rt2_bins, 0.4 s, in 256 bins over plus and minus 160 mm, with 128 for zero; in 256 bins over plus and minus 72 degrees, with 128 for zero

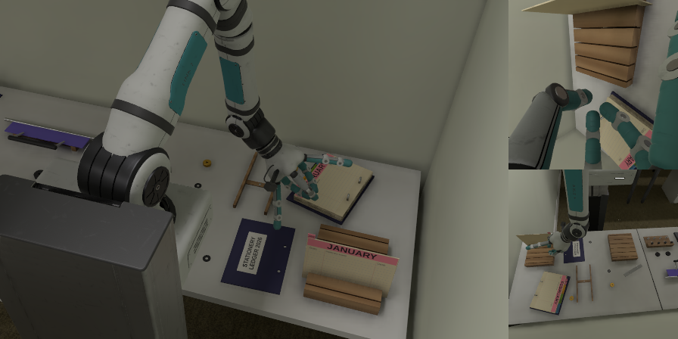R 443 -260 173, -4 -69 -72, 81 40 -44, 16, tips 0 -16 146, 112 -36 130, 10 13 147, -10 13 147, -112 -37 129. Base. Camera -487 -351 1135, 70 18 -69, 27 -96 2

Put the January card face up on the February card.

0 89 107 143 143 112 108 228 128 128 128 128 128 128 128 128 128 128 128 128 128 128 128 128 128 128
